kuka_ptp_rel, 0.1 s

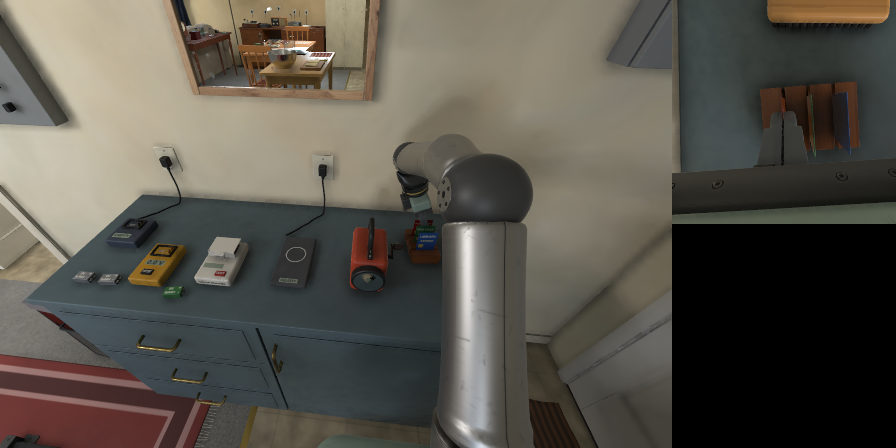R joints -2 37 3 79 -26 65 -80, 646 -37 903, 4 -36 -93, -99 -10 0, 0. Torso joints 409. Base. Head 6 41. Camera 16 159 1428, 75 8 -66, 11 -99 0

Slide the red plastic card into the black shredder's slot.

PTP_REL {A1 0.06, A2 -0.45, A3 0.10, A4 -0.52, A5 0.15, A6 0.89, A7 -0.41}
GRIP(0.2)
